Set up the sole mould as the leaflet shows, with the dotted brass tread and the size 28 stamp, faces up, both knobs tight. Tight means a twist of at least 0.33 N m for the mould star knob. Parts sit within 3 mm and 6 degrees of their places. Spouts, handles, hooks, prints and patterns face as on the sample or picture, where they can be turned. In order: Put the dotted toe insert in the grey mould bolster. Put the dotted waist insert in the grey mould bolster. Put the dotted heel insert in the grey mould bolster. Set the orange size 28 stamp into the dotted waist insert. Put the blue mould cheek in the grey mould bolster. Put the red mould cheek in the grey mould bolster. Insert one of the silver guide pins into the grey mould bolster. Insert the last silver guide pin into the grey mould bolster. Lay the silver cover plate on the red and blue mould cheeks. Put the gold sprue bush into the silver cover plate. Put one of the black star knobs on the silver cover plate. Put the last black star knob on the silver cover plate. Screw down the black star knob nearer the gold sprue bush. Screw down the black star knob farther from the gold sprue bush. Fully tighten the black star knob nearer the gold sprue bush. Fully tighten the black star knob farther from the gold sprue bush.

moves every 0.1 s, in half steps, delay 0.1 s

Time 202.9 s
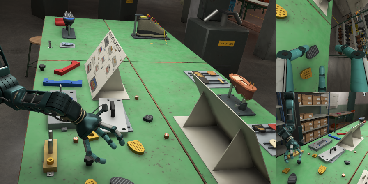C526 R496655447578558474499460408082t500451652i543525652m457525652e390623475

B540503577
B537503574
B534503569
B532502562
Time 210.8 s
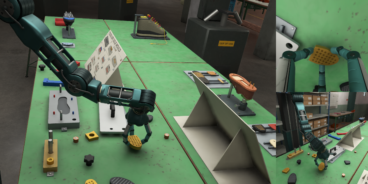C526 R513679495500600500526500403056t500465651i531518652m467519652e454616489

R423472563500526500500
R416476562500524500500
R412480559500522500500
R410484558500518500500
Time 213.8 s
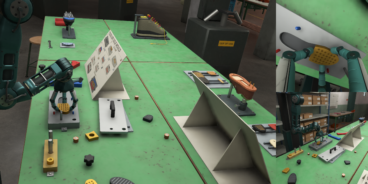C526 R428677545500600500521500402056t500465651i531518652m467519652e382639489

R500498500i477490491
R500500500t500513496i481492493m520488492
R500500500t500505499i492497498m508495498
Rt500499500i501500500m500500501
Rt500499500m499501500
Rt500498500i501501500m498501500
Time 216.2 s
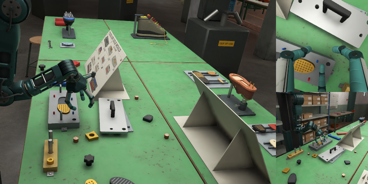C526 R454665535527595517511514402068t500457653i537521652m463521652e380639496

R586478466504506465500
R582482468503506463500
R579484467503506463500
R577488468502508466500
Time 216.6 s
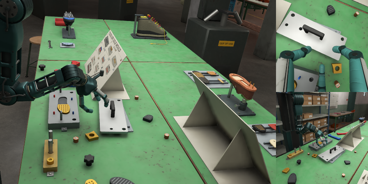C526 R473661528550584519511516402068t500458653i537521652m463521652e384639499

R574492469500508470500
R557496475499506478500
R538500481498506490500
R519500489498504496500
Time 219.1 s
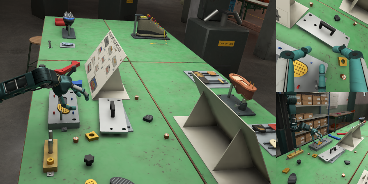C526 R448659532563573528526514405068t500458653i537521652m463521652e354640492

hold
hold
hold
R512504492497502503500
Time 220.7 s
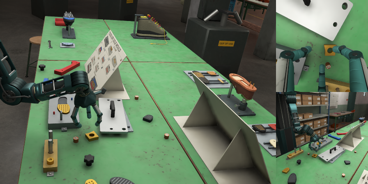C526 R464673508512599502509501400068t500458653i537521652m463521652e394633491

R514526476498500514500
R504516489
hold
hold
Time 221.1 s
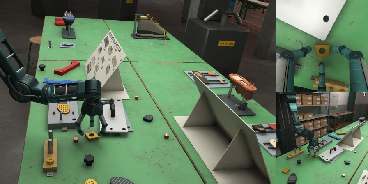C526 R467678502500600500508500400068t500458653i537521652m463521652e403629489

hold
R503512501498502501500
R503524501
R501530502
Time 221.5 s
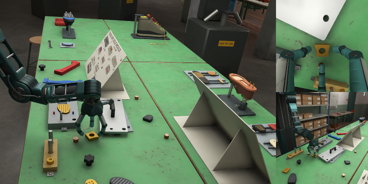C526 R467679502500600500507500400068t500458653i537521652m463521652e403629489

R500528500
R500518500
hold
hold
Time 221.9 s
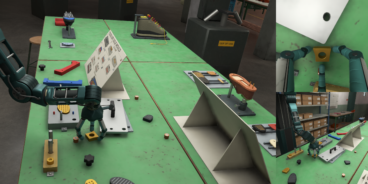C526 R467684502500600500507500400068t500458653i537521652m463521652e403629489

Rt500503500i498499500m502499500
Rt500509500i493496500m507496500
Rt500512500i490494500m510494500
Rt500513500i490494500m510494500
Rt500502499i497498500m510494500
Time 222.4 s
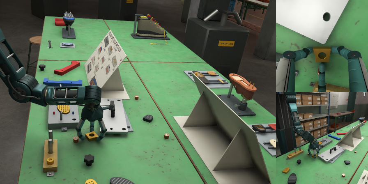C526 R467684502500600500507500400056t500465653i532518652m468518652e403629489

Rt500504498i495497498m502499499
Rt500510496i486492495m508496496
Rt500517494i479488492m513492493
Rt500518494i479488491m515491493
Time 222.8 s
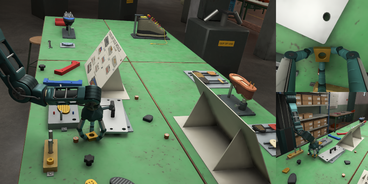C526 R467684502500600499507500400048t500466653i531518652m476514651e403629489

Ri479488491m512493494
Ri479488491m507496497
Rm505497498
Ri479487491
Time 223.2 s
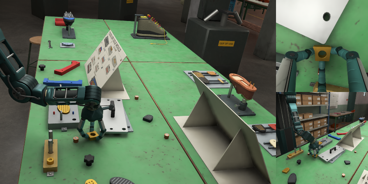C526 R467685502500600500507500400040t500470652i529517652m482510648e403629489

R500498500
R500490500
R499482503i480487491m505498498
R494472511501498493500i480486491
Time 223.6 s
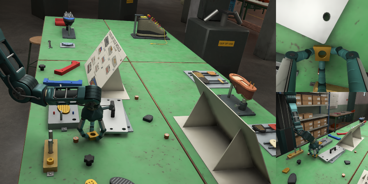C526 R467684502500600500507500400040t500469652i529517652m482510649e403629489

R487466525502494486500i480486491m505498498
R480466539502490479500i480486490m505498498
R476472550504486474500i480486490m505498498
R473478556505484472500i480485490m505498498
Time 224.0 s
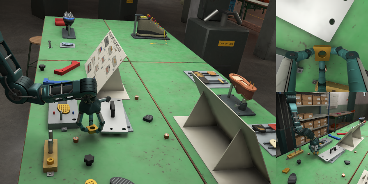C526 R465677508511599501512500401040t500469652i529517652m482510649e394634492

R472480559507484471500t500516494i481486491m505498498
R472482559508484470500i481485491m505498498
R473484558510484469500i481485491m505498499
R473486556511484471500i481485491m504499499
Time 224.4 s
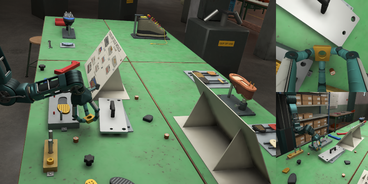C526 R460673519530595508523501403040t500469652i529517652m482510649e383637494

R471488552511486471500i482485491m505499498
R470488551513486470500i482485491m505498498
R468488547516486471500t501516494i482484491m505499498
R469490543516486471500t501516494i481484491m504499499
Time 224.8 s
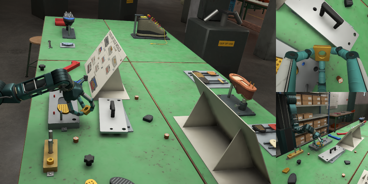C526 R454670531549585519533502406040t500469652i529517652m482511649e369640494

R469492538515488474500t501516494i482484491m504499499
R471492533514490478500t501516494i482484491m504499499
R474492529512492484500t501516494i482484491m504499498
R479496522509494491500t501516494i482484491m504499499
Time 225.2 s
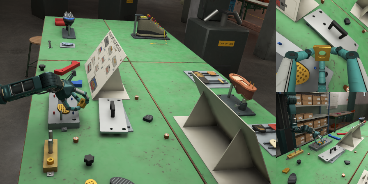C526 R448668540561572533542505410040t500469652i529517652m482511649e357640492

R485498515499490494500t501516494i482484491m504499499
R493498508472466482500t501516494i482484491m503500499
R496498502446440467500t501516494i482484491m504500499
R500500500435428461500t501515494i482483491m503500499
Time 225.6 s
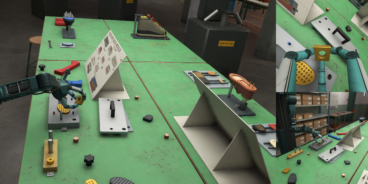C526 R445667544563567538554497416040t500469652i529517652m481511650e355640491

R500500500431426459500t501515494i482483491m503500499
R502498499429426459500t501516494i482483491m503500499
R500498500429426459500t501516494i482483490m503500499
R500498500429426459500t501516494i482483490m503500499
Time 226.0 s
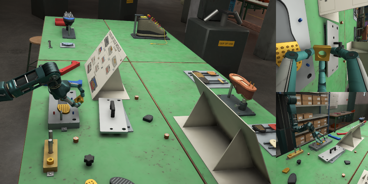C526 R445667543563567539577445469040t500469652i529517652m481511649e363640494

R500500500431426459500t501516494i482483490m502500499
R500498500431428459500t501516494i483483491m502501499
R500498500431428459500t501516494i483483491m502501500
R500498500430426457500t501516494i483483491m502501500
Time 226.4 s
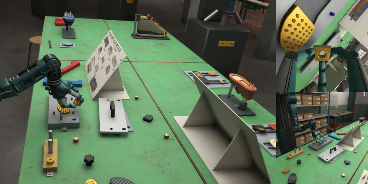C526 R445667544563567539553426542040t500469652i529517651m481511649e366640496

R499500498428426458500t501516494i483483491m502501500
R499500498428428458500t501516494i483483491m502501500
R499500498430428457500t501516494i483483491m502501500
R499500498431426459500t501516494i483482491m502501500
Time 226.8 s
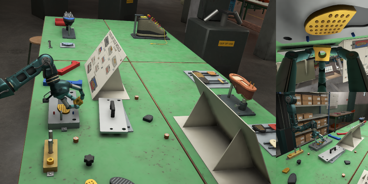C526 R445667544563568539495454589040t500469652i529517651m481511650e362640494

R499498498431426459500t501516494i483482491m502501500
R499498498430426457500t501516494i483482490m502501499
R498500501436432459500t501516494i483482490m502501499
R492500506461456476500t501516494i483482491m502501500
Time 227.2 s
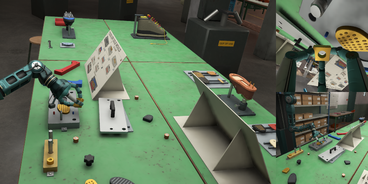C526 R445667544563568538440510579040t500469652i529517651m481511650e355640486

R483496512486480493500t501516494i483482491m501501500
R478494519496492506500t501516494i483482491m501501500
R472498521494494516500t501516494i483482491m502501500
R469498523489492525500t501516494i483482491m502501500
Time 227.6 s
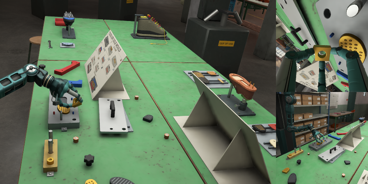C526 R442667546560570539426530561041t500469652i529517651m481511650e353639483

R469498523484490527500t501516494i483481491m502502500
R471500524480488529500t501516494i483481491m501502500
R473500523477488528500t501516494i483481491m502502500
R475502522475486527500t501516494i483481491m502502500
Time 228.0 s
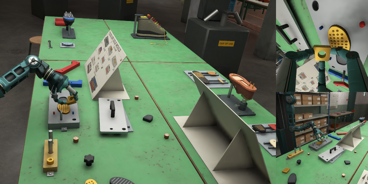C526 R435667550543584534417521552041t500469652i529517651m481511650e358640489

R478502523475484527500t501516494i483481491m502502499
R479504522475484527500t501516494i483481491m502502499
R481504522476484524500t501516494i483481491m502502499
R480506520476484524500t501516494i483481491m502502500
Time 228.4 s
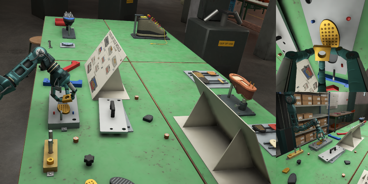C526 R428669555520596518408512538041t500469652i529517651m481511650e367639502

R480506520478484523500t501516494i483481491m501502500
R484508518480486520500t501516494i483481491m501502500
R489510514483490516500t501516494i483481491m502502500
R493512508489494509500t501515495i483484492m510494495
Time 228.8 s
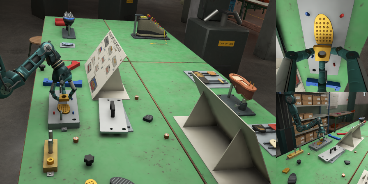C526 R424670559505600505404503527041t500469652i529517651m480511650e371638509

R495514504495496504500t501515495i483484492
Rt501515494i484482491m503498498
Rt501518493i481481490m501499499
Rt501518493i481481490
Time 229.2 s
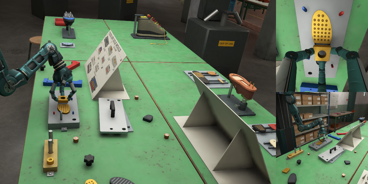C526 R423673560500600500403500524040t500469652i529517651m482510649e373637511

Rt501516494i484482491
R500500500t501515494i484482491
R499506498t501515494i484482491
R498510496t501516494i483482491m503499499
R499512498500498500500t501516494i483482491
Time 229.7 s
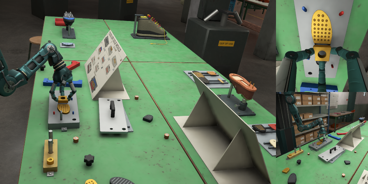C526 R423673560500600500403500524040t500469652i529517651m481511649e373637511

R499514498t501516494i484482491
R500514500t501515494i484482491
R500510500t501515494i484482491
R500504500t501516494i484482491
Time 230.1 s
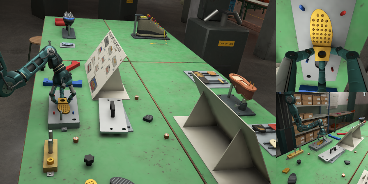C526 R423677559500600500403500523040t500469652i529517651m481511649e372638510

Rt501516494i483482491
Rt501515494i484482491
Rt501515494i484482491
R500500500t501512496i486488494m502499499
Rt500504499i496495499m501500500
Rt500499500i501500500m499500500
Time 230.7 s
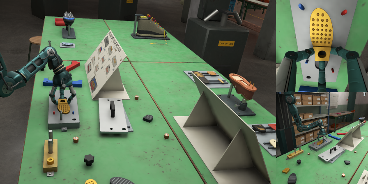C526 R423677559500600500403500523040t500469652i529517651m481511649e372638510

Rt500499500m499501500
Rt500499500i501501500m498501500
Rt500498500i502501500m497502500
Rt500494500i505503500m492504501
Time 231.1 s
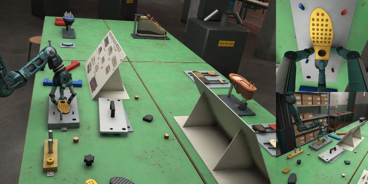C526 R423677559500600500403500523044t500467652i531518652m480512649e372638510

Rt500492500i507504500m488507502
Rt500493500i508505501m489506503
Rt500497500i507504501m492505502
hold
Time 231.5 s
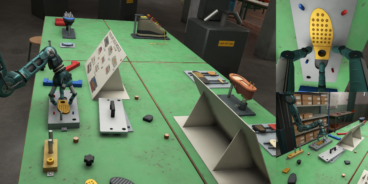C526 R423677559500600500403500523062t500459652i537521652m469518652e372638510

Rt500501500m497502500
hold
hold
R505488496502502499500
R510476489505504496500t500499500i500500501m499501500
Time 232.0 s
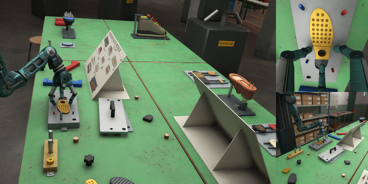C526 R423677559500600500403500523067t500460652i539523652m465520652e372638510

R525468472511510486500i496498500
R536470453517514479500
R543472444520518476500
R546476442521520473500
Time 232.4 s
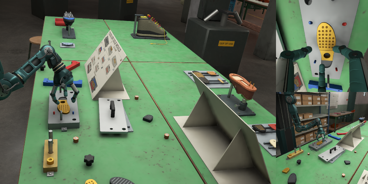C526 R431670551513598511406509533066t500459652i537521653m464521652e369639502

R547478444520518471500
R547480444517518470500
R547482444516518471500
R548482446515520469500
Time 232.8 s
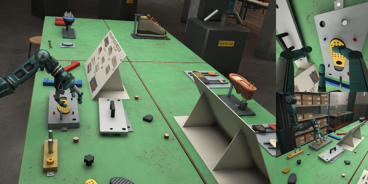C526 R440666541533592520414521546066t500459652i536521653m464521652e363640495

R547482444512520468500
R547482444512518468500
R551482442509518467500
R553484443508520468500
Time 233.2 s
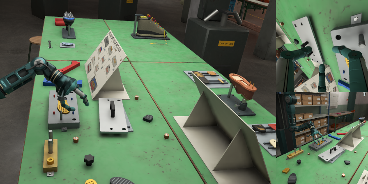C526 R453661527558578522429535561066t500459652i536521653m464521652e355640488

R555484442508520468500
R558486439508522468500
R563488435506524473500
R562490433504522479500
